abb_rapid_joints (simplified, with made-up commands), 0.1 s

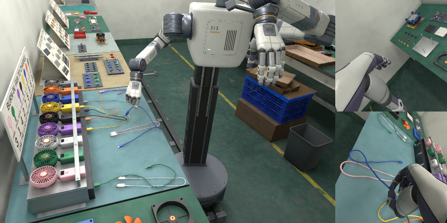R joints -66 3 42 138 53 -46 -33, 148 -407 83, 0 -11 -99, 100 -1 0, 0, tips 17 42 107, 19 56 108, 7 44 66, -10 42 59, -22 41 53. L joints 104 12 -74 81 66 -97 64, 607 -17 498, 0 0 -100, -100 0 0, 96, tips 15 12 123, 21 -106 124, 4 -106 125, -13 -107 122, -28 -104 102. Torso joints 792. Base. Camera 1285 -321 791, -84 6 -54, 4 100 5
T_ROB_R: MoveAbsJ [-66.4,2.7,42.2,137.7,52.9,-45.6,-32.9], v10, fine, tool0;
T_ROB_R: g_MoveTo 0.0;
T_ROB_R: Set_thumb [17.1,42.4,106.6];
T_ROB_R: Set_index [18.7,55.6,107.6];
T_ROB_R: Set_middle [6.7,43.7,66.3];
T_ROB_R: Set_ring [-10.1,41.5,58.8];
T_ROB_R: Set_little [-22.0,40.5,53.4];
T_ROB_L: MoveAbsJ [103.6,12.3,-73.8,81.2,65.7,-96.5,64.3], v10, fine, tool0;
T_ROB_L: g_MoveTo 96.0;
T_ROB_L: Set_thumb [15.1,12.0,123.1];
T_ROB_L: Set_index [21.1,-105.7,124.2];
T_ROB_L: Set_middle [4.0,-106.2,125.3];
T_ROB_L: Set_ring [-12.5,-106.9,121.6];
T_ROB_L: Set_little [-28.1,-104.4,102.2];
Set_torso [792.1];
Set_base [0.0,0.0,0.0];

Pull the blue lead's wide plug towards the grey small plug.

T_ROB_R: MoveAbsJ [-67.5,-2.4,51.3,133.1,72.7,-51.0,-55.8], v400, fine, tool0;
T_ROB_R: Set_thumb [18.1,46.4,104.6];
T_ROB_R: Set_index [19.6,52.6,105.6];
T_ROB_R: Set_middle [6.7,44.7,65.3];
T_ROB_R: Set_ring [-10.2,41.6,58.8];
T_ROB_R: Set_little [-21.7,40.5,53.5];
T_ROB_L: MoveAbsJ [103.6,12.2,-73.9,81.0,65.6,-96.5,64.2], v10, fine, tool0;
